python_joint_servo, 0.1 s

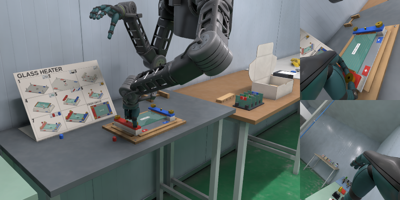R joints 10 6 -27 141 28 -65 -6, 419 41 449, 46 54 -70, 44 54 71, 96, tips 15 -12 123, 21 106 124, 4 106 125, -13 107 122. L joints 40 60 -83 111 85 -41 -58, 324 157 50, 0 1 -100, 10 100 1, 9, tips 18 -30 107, 18 -63 108, 7 -45 62, -10 -43 55. Torso joints 525. Base. Camera 528 1296 546, -22 -92 -31, -97 23 0
right.servo_j([0.181, 0.105, -0.476, 2.467, 0.482, -1.126, -0.100])
right.gripper.move(0.096)
right.move_thumb(0.015, -0.012, 0.123)
right.move_index(0.021, 0.106, 0.124)
right.move_middle(0.004, 0.106, 0.125)
right.move_ring(-0.013, 0.107, 0.122)
left.servo_j([0.691, 1.042, -1.448, 1.944, 1.475, -0.714, -1.005])
left.gripper.move(0.009)
left.move_thumb(0.018, -0.030, 0.107)
left.move_index(0.018, -0.063, 0.108)
left.move_middle(0.007, -0.045, 0.062)
left.move_ring(-0.010, -0.043, 0.055)
torso.move(0.525)
base.move(0.000, 0.000, 0.000)

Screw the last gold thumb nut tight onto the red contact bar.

right.servo_j([0.181, 0.106, -0.476, 2.466, 0.484, -1.126, -0.101])
left.servo_j([0.765, 0.925, -1.457, 1.822, 1.642, -1.012, -1.448])
left.gripper.move(0.000)
left.move_thumb(0.018, -0.039, 0.102)
left.move_index(0.020, -0.052, 0.103)
left.move_ring(-0.010, -0.042, 0.056)
